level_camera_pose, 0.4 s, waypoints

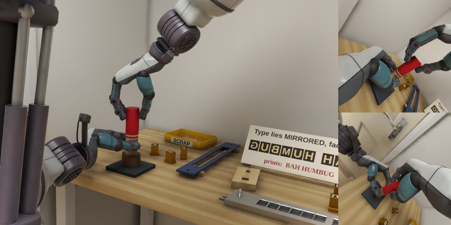R -88 204 973, 3 98 21, -97 -2 23, 29, tips 19 33 153, 34 82 154, 8 81 153. L -96 289 970, 83 17 54, 55 -1 -84, 30, tips 21 -32 153, 30 -82 155, 6 -83 154. Base. Camera 366, 1 20 98, 100 -5 0
R478551493503598521403498523029t500500500i500500500m500500500 L476572493583517554555499416030t500500500i500500500m500500500 B500500500

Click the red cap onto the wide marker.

R478543493504598521403499523033t500498500i500503500m500503500 L470571489583517554555499416034t500502499i500497499m500497500
